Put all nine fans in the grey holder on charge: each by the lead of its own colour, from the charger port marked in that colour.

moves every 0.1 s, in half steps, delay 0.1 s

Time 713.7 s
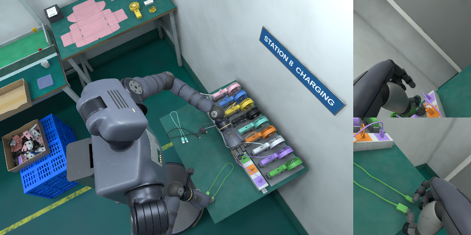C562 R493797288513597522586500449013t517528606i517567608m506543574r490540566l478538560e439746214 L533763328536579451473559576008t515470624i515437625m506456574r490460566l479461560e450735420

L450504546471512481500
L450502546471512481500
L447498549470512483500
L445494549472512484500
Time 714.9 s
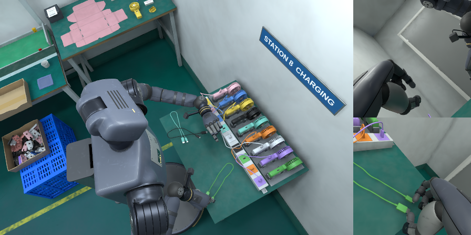C562 R493797288513597522586500449013t517528606i517567608m506543574r490540566l478538560e439746214 L511760348540543419501588547008t515470624i515437625m506456574r490460566l479461560e420745414

hold
L499502497
hold
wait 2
R498524495497506503500
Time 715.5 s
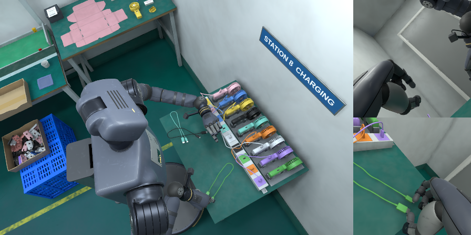C562 R493797288513597522586500449013t517528606i517567608m506543574r490540566l478538560e439746214 L511760348540543419501588547008t515470624i515437625m506456574r490460566l479461560e420745414

R496546490494510504500
R496546490
R498534495498502499500
R505518504500502500500
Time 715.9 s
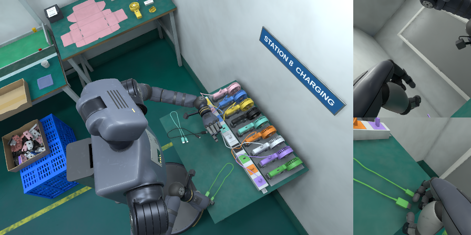C562 R492805286512598518584500445013t517528606i517567608m506543574r490540566l478538560e438747216 L511760348540543419501588547008t515470624i515437625m506456574r490460566l479461560e420745414

R511506515
R513502521
R511502520e513512516
R509504510
